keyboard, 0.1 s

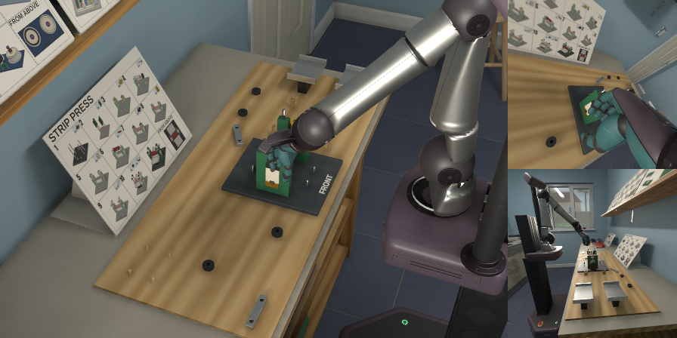R 58 1051 1193, -1 100 2, -44 -2 90, 34, tips 15 22 124, 21 72 125, 4 71 125, -12 72 122, -28 74 109. Base. Camera 1237, 0 66 75, 100 0 0

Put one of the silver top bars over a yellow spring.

> a5 f6 s23 q4
